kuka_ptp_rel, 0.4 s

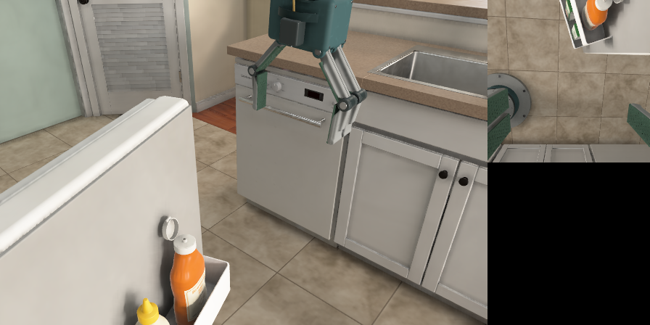R joints 56 11 121 -1 87 -57, 413 -580 1114, 1 -5 -100, 2 -100 5, 154. Torso joints 168. Camera 959 -226 1416, -64 -56 -52, -66 75 0

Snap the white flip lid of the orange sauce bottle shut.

PTP_REL {A1 -7.15, A2 -0.54, A3 6.87, A4 -7.00, A5 -12.09, A6 3.57}
GRIP(120.2)
